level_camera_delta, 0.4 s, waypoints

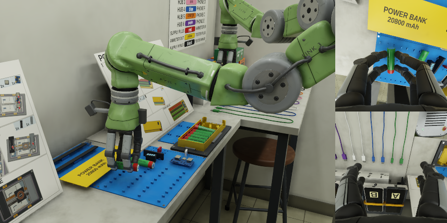R 233 276 1337, 0 100 0, -32 0 -95, 126, tips 18 -74 147, 18 74 147, -18 74 147, -18 -75 146. L -89 370 734, -1 100 -1, 22 1 97, 13, tips 18 14 146, 18 -15 146, -18 -15 146, -18 14 146. Base. Camera 420, 1 31 95, 100 -3 0

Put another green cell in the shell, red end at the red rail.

R500500500500499500500t500500500i500500500m500500500r500500500 L565491592496405505487t500489496i500517493m500516494r500485494 B499500500
